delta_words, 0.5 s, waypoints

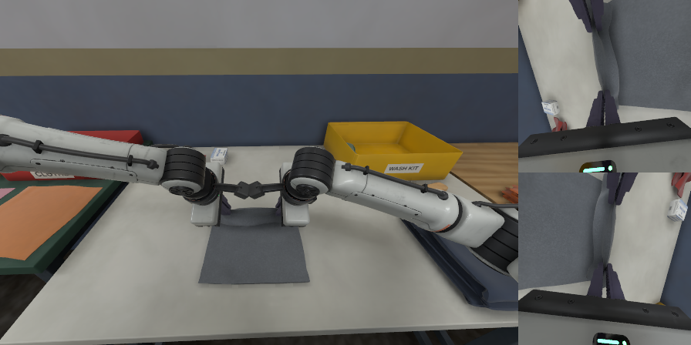R 59 394 376, -9 86 50, 1 -51 86, 8. L -92 395 377, 9 86 50, 0 51 -86, 4. Base. Head 0 35. Camera 450, 0 58 81, 100 0 0

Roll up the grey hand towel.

R right 1 up 11 near 11 tipaway 19 close 4 L up 10 near 11 tipaway 19 close 3 B500500500
